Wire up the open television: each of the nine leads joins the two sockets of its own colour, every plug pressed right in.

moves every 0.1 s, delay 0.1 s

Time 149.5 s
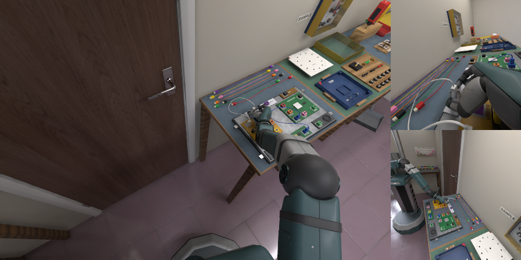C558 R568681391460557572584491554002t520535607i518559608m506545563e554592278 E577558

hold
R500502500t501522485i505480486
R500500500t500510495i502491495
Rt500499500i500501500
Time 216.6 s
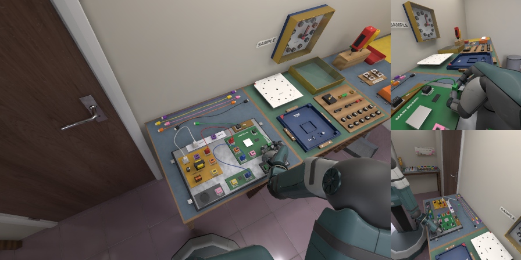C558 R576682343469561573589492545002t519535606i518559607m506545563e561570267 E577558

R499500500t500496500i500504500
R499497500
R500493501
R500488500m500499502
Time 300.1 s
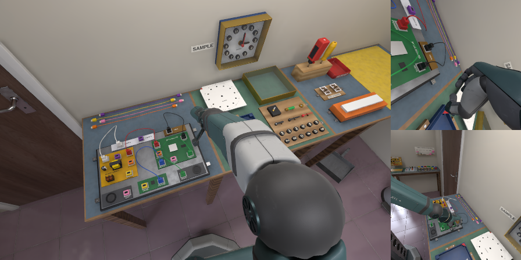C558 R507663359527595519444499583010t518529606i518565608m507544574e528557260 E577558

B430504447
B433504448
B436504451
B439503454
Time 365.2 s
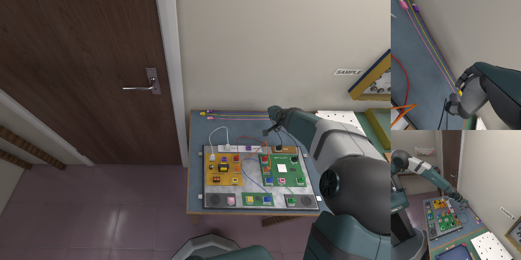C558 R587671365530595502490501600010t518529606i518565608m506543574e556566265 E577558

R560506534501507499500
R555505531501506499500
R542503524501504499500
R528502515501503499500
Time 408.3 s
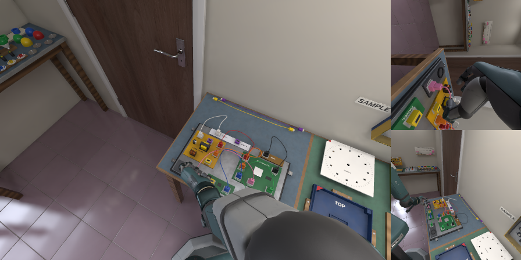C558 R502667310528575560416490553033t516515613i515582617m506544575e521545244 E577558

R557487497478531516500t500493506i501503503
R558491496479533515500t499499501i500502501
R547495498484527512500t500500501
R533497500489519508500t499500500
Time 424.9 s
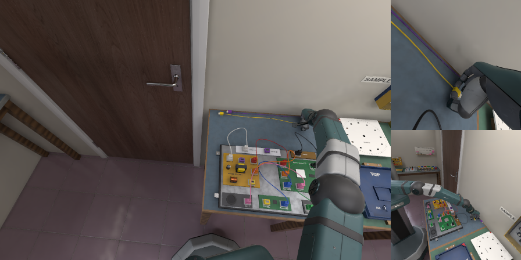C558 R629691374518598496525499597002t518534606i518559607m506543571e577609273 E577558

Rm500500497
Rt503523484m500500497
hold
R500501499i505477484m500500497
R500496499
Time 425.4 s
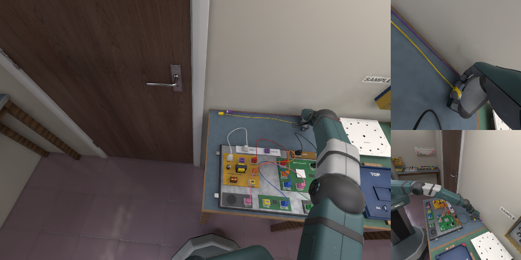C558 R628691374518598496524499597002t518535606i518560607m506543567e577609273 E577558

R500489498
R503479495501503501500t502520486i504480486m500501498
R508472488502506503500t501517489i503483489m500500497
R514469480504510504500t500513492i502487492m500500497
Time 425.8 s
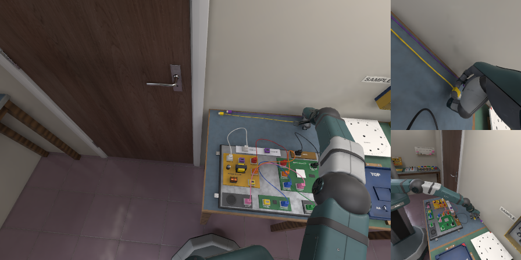C558 R629686373517598496526499597002t519535607i519559608m506544564e577604272 E577558

R519469473505513505500t500510494i501489494m500501498
R523474466505515505500i502489494
R527481461505516505500
R528487459505516505500
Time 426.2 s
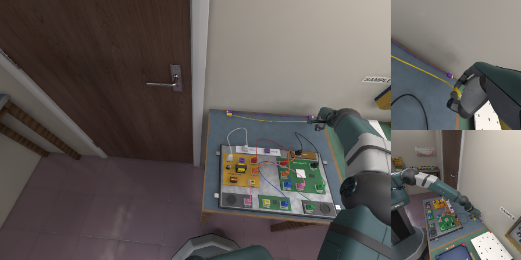C558 R636674362510599501543495590003t518534606i518559608m506545561e580586266 E577558

R529490458506516505500t501511494m500500501
R527492460506516505500
R524492464506515505500
R515493474506513505500
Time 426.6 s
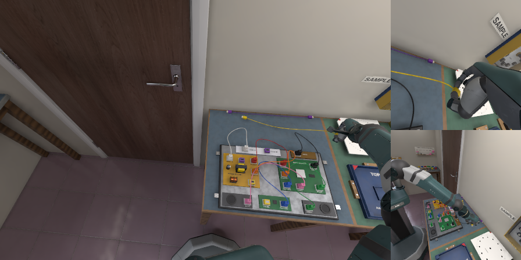C558 R647670345504600508563491577003t518534606i519559608m506545562e584574257 E577558

R501494487507512506500
R482494500510512508500
R463492509513513511500
R449491514516513513500
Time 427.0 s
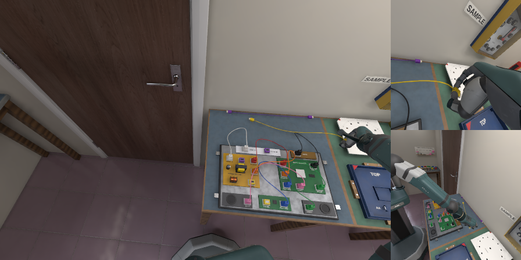C558 R647667340497598520577490562003t518534606i519559608m506545562e583568253 E577558

R443490516517513515500
R442490517517513517500
R442491517517512518500
R449492515515510516500
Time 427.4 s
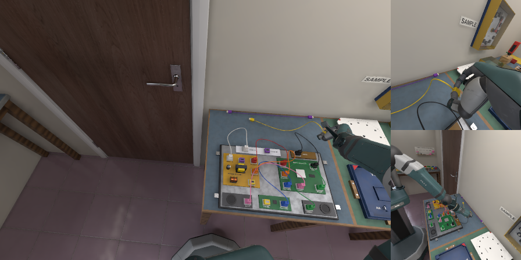C558 R624662347483588545590495544003t518534606i519559608m506545562e573560253 E577558

R462494512511507512500
R477497507506504508500
R489499504
hold
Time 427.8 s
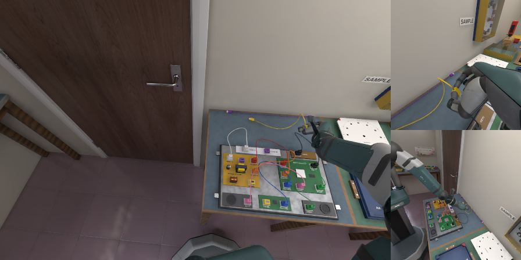C558 R608659352474575561594505534003t518534606i519559608m506545562e567557253 E577558

hold
hold
hold
B498500499
B491500496
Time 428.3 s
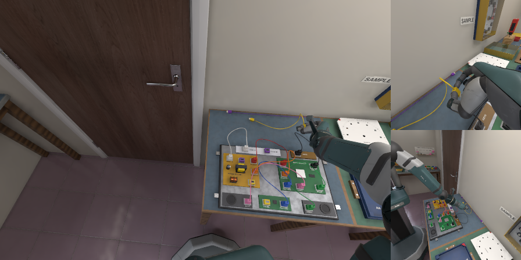C558 R607659353473575561594506534003t518534606i519559608m506545562e566557254 E577558

B481500491
B471500485
B462501481
R500499499 B453501477
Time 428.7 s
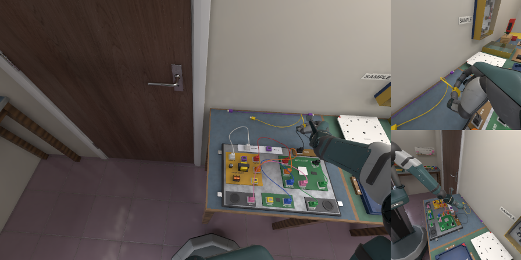C558 R606659353473575561594506534003t518534606i519559608m506545562e566557254 E577558

B446501474
R499499499 B440501471
B435502468
R501500499 B432502466
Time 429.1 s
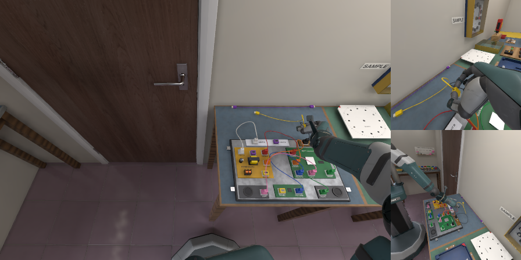C558 R607659352473575561594506534003t518534606i519559608m506545562e566557254 E577558

Rt502510494i501489493 B430502465
B431502466
B432502466
B435502468
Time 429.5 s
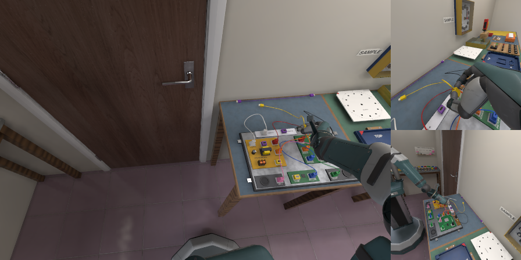C558 R607659352474575561594506534003t518534606i518559608m506545562e567557254 E577558

B439502470
B445502473
B451501476
B459501481
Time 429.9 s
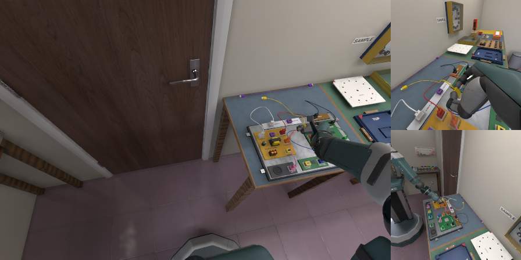C558 R607659352474575561594506534003t519534606i518559607m506545562e565557253 E577558

R500500501 B468501485
B479501489
B489501495
hold
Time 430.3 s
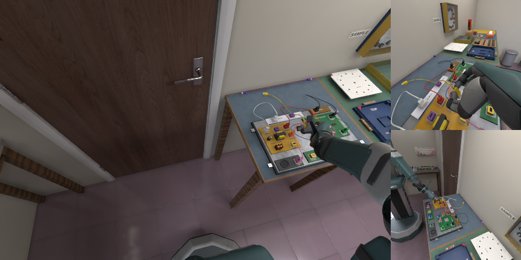C558 R607659352474575561594506534003t519534606i518559607m506545562e567557254 E577558

hold
R500500500
hold
hold
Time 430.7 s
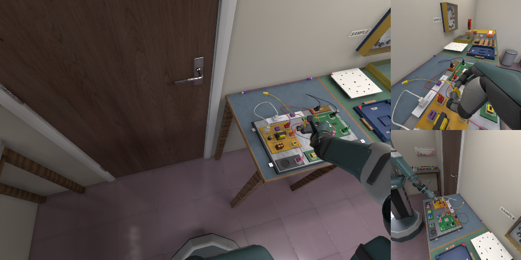C558 R607659352473575561594506534003t519534606i518559607m506545562e566557253 E577558

R500505499t501508496i502492495 B500500500
R501511497499501501500t500506497i501493496
R501520496499501502500t500505498i501495497
R500526495498501502500t500504499i501495498
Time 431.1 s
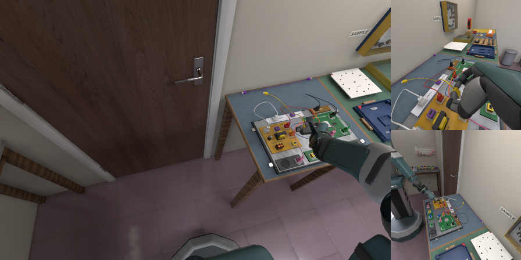C558 R607661352473575561594507533003t519534606i519559607m506545562e567558254 E577558

R500529494498501502500i501496498
R501528494498502502500t500503498
R501522495499501502500i500497498m500500501
R501514497499501501500t500503499
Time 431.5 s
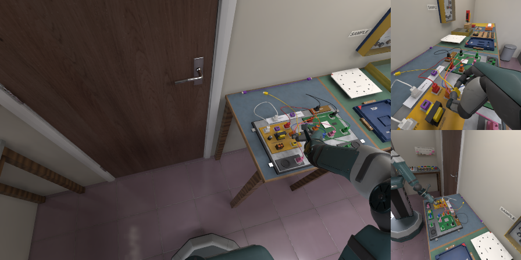C558 R607673350472576559594511531003t519533606i519558607m506545562e569563258 E577558

R501507498m500500502
Rt499503499i500497499
hold
Rm500499501
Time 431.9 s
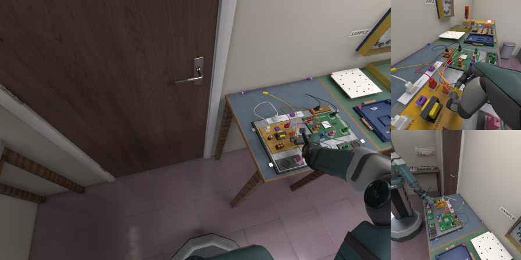C558 R607677349472576559595512530003t518533606i518559607m506545564e570565259 E577558

R500500500
R499501502504500499500m500500501
R497501504510501497500m500500501
R496502505513501496500
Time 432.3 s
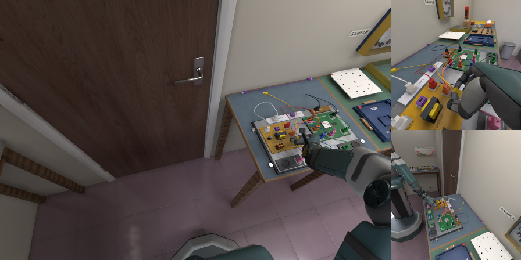C558 R607677349472575560595510530003t517534606i518559608m506544565e570566260 E577558

R496504505513500496500
R498505504509500497500
R499508501
R500506499
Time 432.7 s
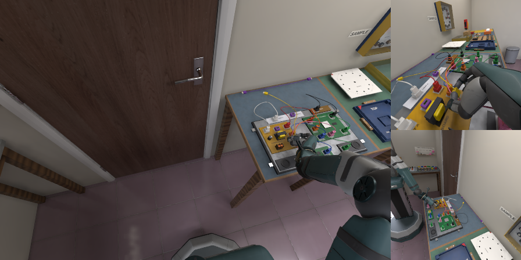C558 R606678352477565572595500530003t517534606i518559608m506544565e571570262 E577558

R501504497
R501502497
R501500497500501500500
R501499497
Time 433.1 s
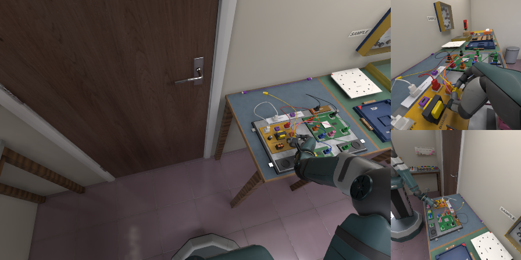C558 R606680351477565573595500530003t517534606i518559608m506544565e571572263 E577558

R501499497
R501499497
R501499497
R500497497
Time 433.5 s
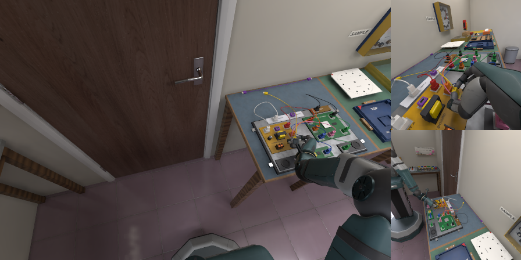C558 R606680350477565573596500530003t517533606i518559608m506544565e572571263 E577558

R500495498
R500493500
R500492501499500500500
R501493499494500502500
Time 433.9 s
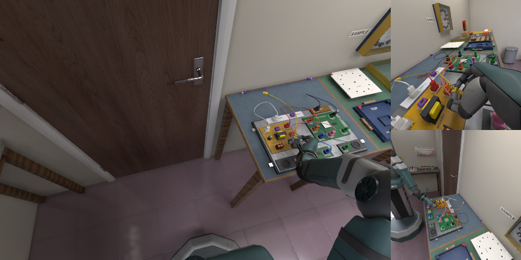C558 R607678349478565573596500529003t517534606i518559608m506544565e571570262 E577558

R503496496487499504500
R504497495484499505500
R503498495485499505500i501496499
R502499496490499504500i501497499
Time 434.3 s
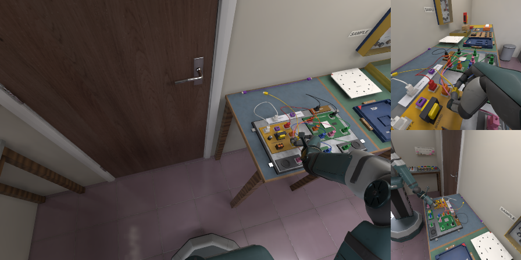C558 R607676348474574562595509530003t517534606i518559608m506544565e570565259 E577558

hold
hold
hold
R499503501499499500500
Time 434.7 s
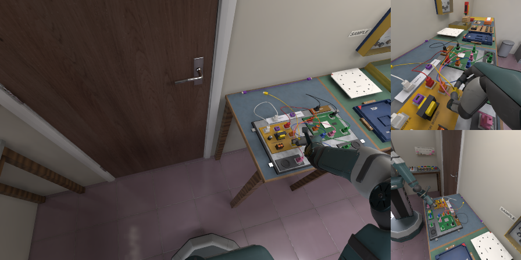C558 R608676347471578555594515529003t517533606i519559608m506544566e570564258 E577558

R497506502
R497506502499499500500
R499505501
R500503502
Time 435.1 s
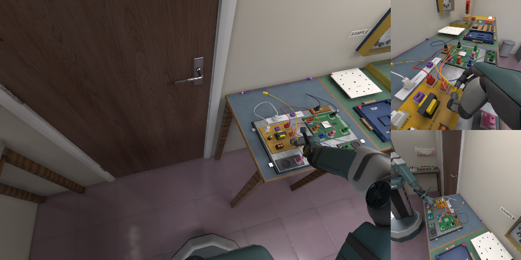C558 R607678347470579554594515530003t517533606i519559608m506544566e570565259 E577558

R501502504501500499500
R503502503505501498500
R504502500510502497500
R501502496514503495500
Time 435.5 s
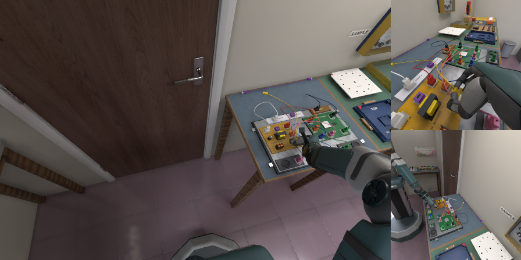C558 R607679349471578556594513531003t517533606i519559608m506544566e571567260 E577558

R498502494515502495500t500504498i500496498
R499502495513502496500t500505498m500500499
R501502496509501497500t500506498i501495498
R500502496507501497500t500506497m500501498
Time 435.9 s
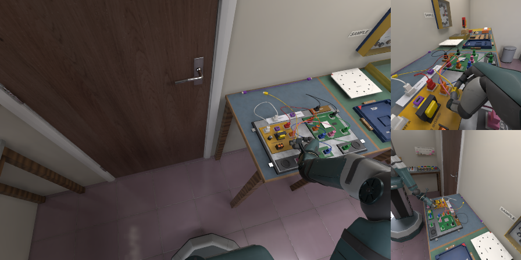C558 R608679348478567571596501529003t518533606i518558608m506544565e572569261 E577558

R498502496507500497500t500507497i501494497
R498502496507500497500
R499502497506500497500m500500499
R500502498
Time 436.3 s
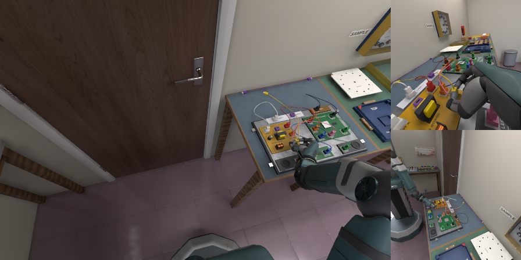C558 R608679346481560578596494528003t519533606i519558608m506545564e573572263 E577558

hold
hold
R500501499497499499500t500513493i502488493m500500501
R500502500495498499500t501521487i504481487
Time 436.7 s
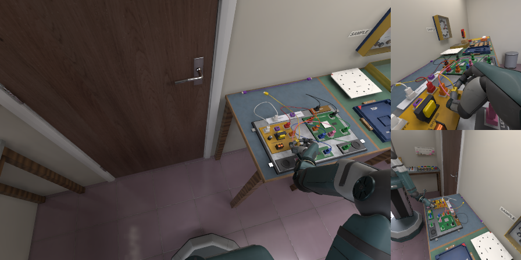C558 R608679346482558579596491528003t519533606i518558608m506545563e573573263 E577558

R499502500501500501500t502525483i505478484
R499502500509503503500t502523485i505479486
R500503500506502502500t502525483i505477483m500500499
R500504499498500500500t502526483
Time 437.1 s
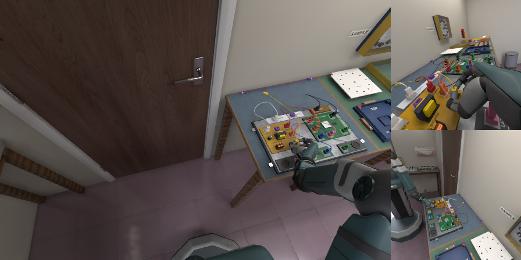C558 R608679346482556581596491527003t519534606i519558608m506545564e573574264 E577558

R500504500496499499500
R500505500
R500507500
R500507500
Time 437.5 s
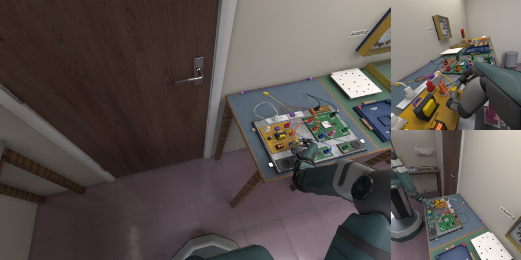C558 R608680346482558580596491528003t519534607i519558608m506545563e574574264 E577558

R500507500
R500506500
R500506500
hold
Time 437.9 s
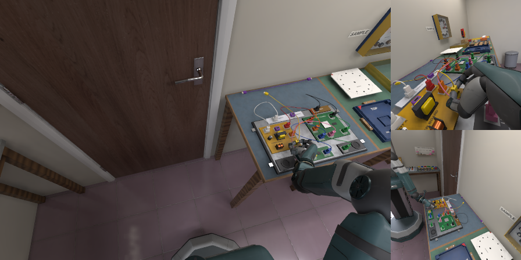C558 R608681346482558580596491528003t519534607i519558608m506545563e574575264 E577558

hold
hold
R500502500
R500500500t501521487i504481488m500500502
Rt499509494i501493495m500499507
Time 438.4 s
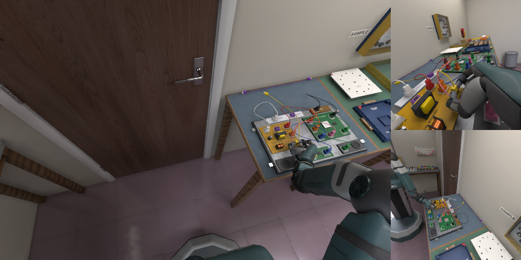C558 R608682346482558579596491528002t519534607i519558608m506545563e574575264 E577558

R500499500t498499499i499503499m500500508
R500497500t498497500i499505500m500499505
R500494500t498496500i499505500m500500502
R500489500m500500502
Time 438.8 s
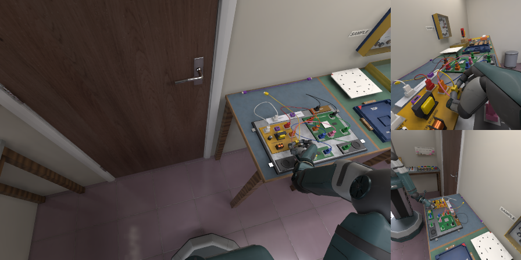C558 R608681346482558579596492528005t518533606i518561607m506544570e574575264 E577558

R500487500i500501500m500500502
R499490501t500501500m500500502
Rt500501500i500499500m500500502
R500498501m500500502
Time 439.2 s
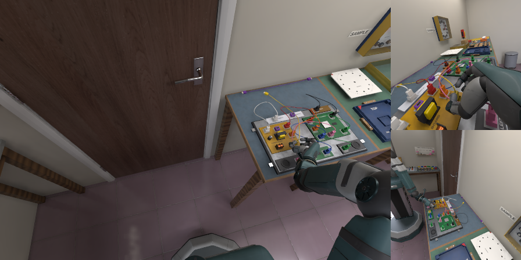C558 R608677346482558579596492528009t517530606i518564608m506544572e573571262 E577558

hold
R500500500t500504500i500495500
hold
Rt500504500i500495500
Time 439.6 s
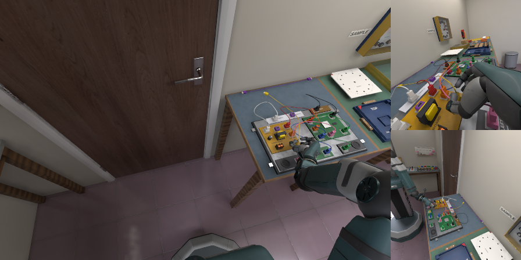C558 R608676346482558579596492528007t517532607i518562608m506544574e573571262 E577558

Ri500495500
Rt500502500i500495500
Rt500497500i500495500
Ri501495500
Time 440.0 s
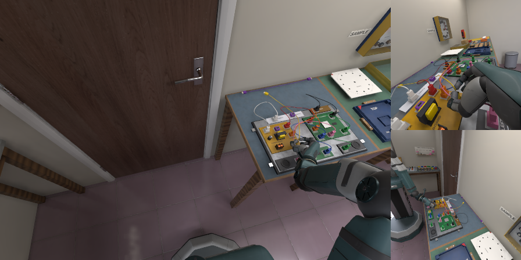C558 R608677346482558579596492528000t517536607i519556608m506544574e573571262 E577558

Ri501495499
Ri501495499
Rt500500499i500499499
Rt501505498i501496497m500500499
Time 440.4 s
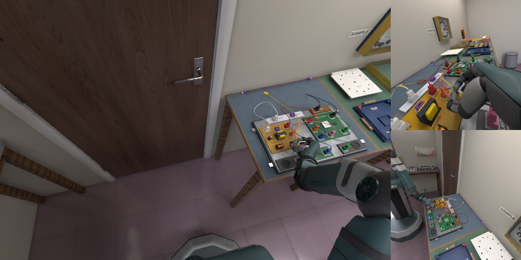C558 R608677346482558579596492528000t517532607i520551608m506544574e573571262 E577558

Rt500505500i500497499m500500501
R500500500
R500501500t500504501
R500504500t500505500
